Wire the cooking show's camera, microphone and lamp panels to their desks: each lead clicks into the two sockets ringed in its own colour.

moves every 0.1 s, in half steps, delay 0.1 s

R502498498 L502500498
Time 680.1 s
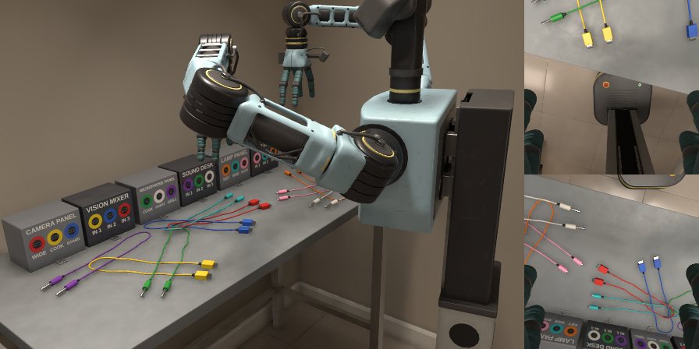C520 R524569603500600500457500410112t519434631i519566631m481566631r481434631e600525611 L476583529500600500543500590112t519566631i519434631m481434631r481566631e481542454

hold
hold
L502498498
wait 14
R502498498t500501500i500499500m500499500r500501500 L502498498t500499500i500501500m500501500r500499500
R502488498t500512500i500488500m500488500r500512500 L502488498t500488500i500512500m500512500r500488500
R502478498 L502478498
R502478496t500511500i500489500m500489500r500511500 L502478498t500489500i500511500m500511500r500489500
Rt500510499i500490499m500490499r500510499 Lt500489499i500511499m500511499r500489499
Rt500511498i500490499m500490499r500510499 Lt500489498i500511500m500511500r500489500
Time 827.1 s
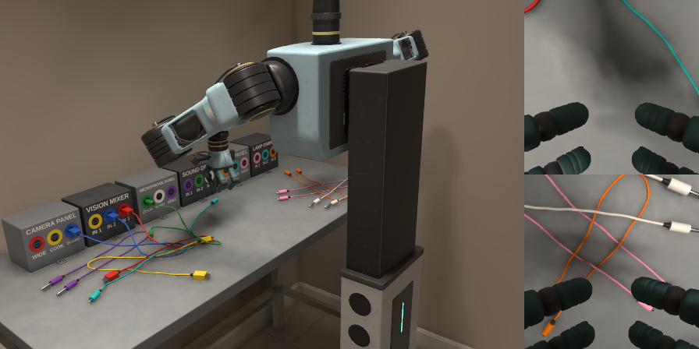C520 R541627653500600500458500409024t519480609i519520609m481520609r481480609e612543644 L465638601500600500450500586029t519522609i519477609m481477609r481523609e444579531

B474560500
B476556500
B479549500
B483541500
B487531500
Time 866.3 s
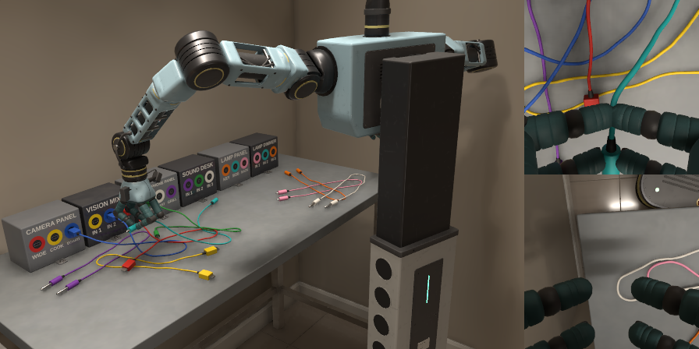C520 R602627682500600500432500427024t519480609i519520609m481520609r481480609e673554661 L423636542499600499586500449000t519505607i519495608m481489608r481511608e471531509

L600504643502562498500
L599504641502560498500t500488490i500517483m500518483r500482484
L597504641502560500500i500518482m500519482r500482483
L597502641502560500500
L597502641502562500500t500490491i500516485m500517485r500484486
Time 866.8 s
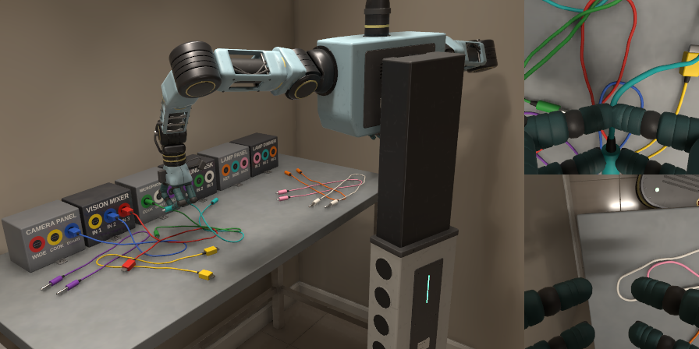C520 R602627682500600500432500427024t519480609i519520609m481520609r481480609e673554661 L442637571500600499557499418000t519505607i519495608m481489608r481510608e467536513

L597500640502562500500t500491493i500514488m500515488r500486489
L597502640502560500500t500493495i500511491m500512491r500489492
L597502640502560500500t500495496i500509493m500509493r500491494
L597502641500560500500t500496498i500506496m500507496r500494496
L597500641500560500500m500506496
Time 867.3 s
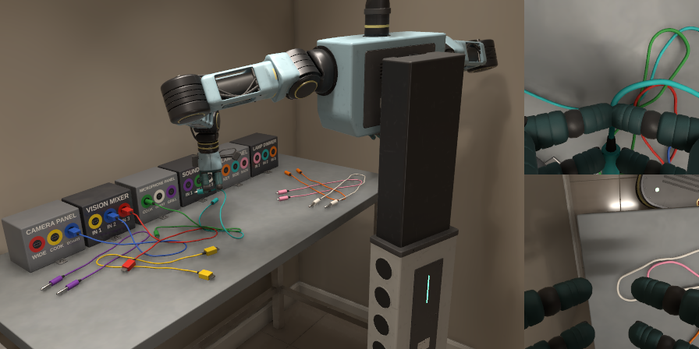C520 R602626682500600500432500427024t519480609i519520609m481520609r481480609e673553661 L462637600500600500517500401000t519506608i519495608m481488609r481511608e458553526

L597500641500560500500m500507495e492590638
L597500640502560500500i500508494m500508494r500493495e505578644
L597500640502562500500m500509494r500492495e518564651
L595500640502562500500t500494496i500509493m500510493r500492494e530554653
L587502643502560500500r500491494
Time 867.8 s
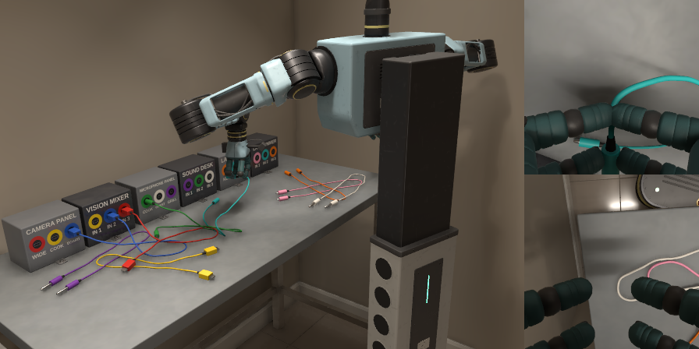C520 R602627682500600500432500427024t519480609i519520609m481520609r481480609e673554661 L481638629500600499475499403000t519506608i519495609m481488609r481511608e457572553

L576502648502558500500i500510492m500511492r500490493
L557508642502552500500t500493495i500511491
L534516633502544500500m500512491r500489492
L509530610502532500500t500493494i500512490
L486540582502520500500t500492494m500513490r500488491
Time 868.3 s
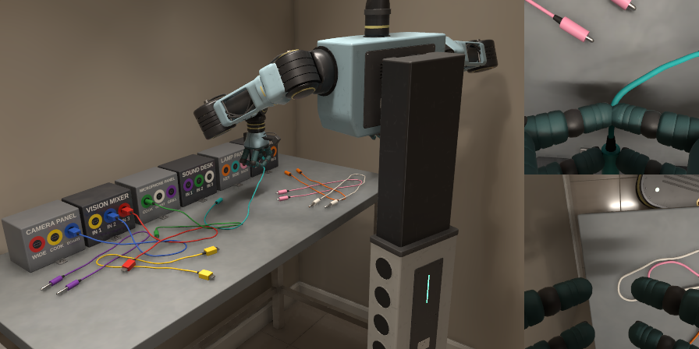C520 R602627683500600500432500427024t519480609i519520609m481520609r481480609e673553661 L493640658500600499441499419000t519506608i519495609m481488609r481511608e467578583

L472544556i500513489
L472538532504504500500m500514489r500487490
L478526515r500488491
L486516504t500494495i500510492m500511492r500491493
L492506499t500495497i500507495m500507495r500494496
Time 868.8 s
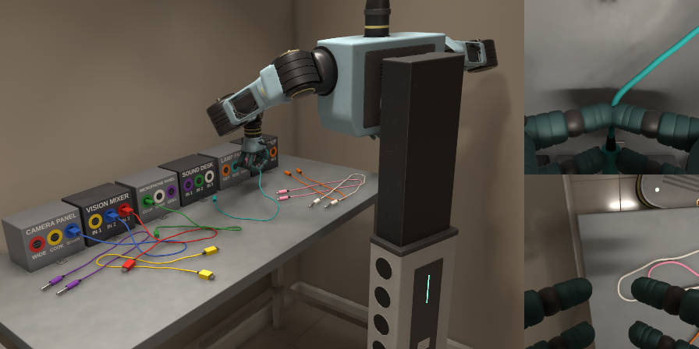C520 R602627682500600500432500427024t519480609i519520609m481520609r481480609e673553661 L489647668500600499436499424000t519506608i519495609m481488609r481510608e475579594

Lt500497499i500504497m500504497r500497498
Lt500498499
hold
Lt500497498i500506496m500506496r500495497
Lt500496497i500506495
L498498496i500507494m500507495r500494496
L496498497i500508494m500508495r500493496
Lt500495497r500493495
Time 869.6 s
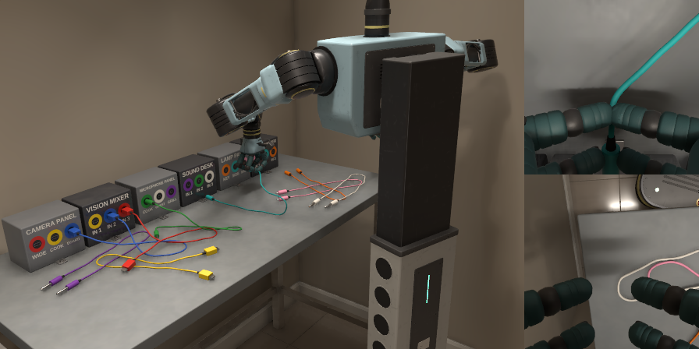C520 R602627682500600500432500427024t519480609i519520609m481520609r481480609e673553660 L489647668500600500436500423000t519506609i519494609m481488609r481511609e475579593

L498500496t500495496i500509493m500509494r500492494
Lt500494496
Lt500496498i500506496m500506496r500495497
Lt500498499i500504497m500504498r500497499
Lm500504497r500497498
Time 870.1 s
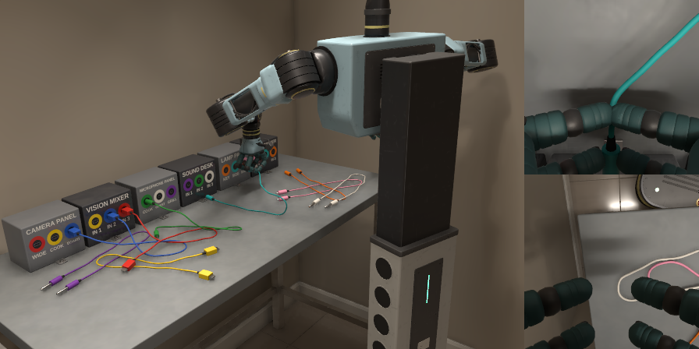C520 R602627682500600500432500427024t519480609i519520609m481520609r481480609e673553661 L488648668500600500436500423000t519506609i519494610m481488609r481511608e475579593

L492498501
L485496506498500498500
L475496513498500496500
L468496518496500497500
L468496520
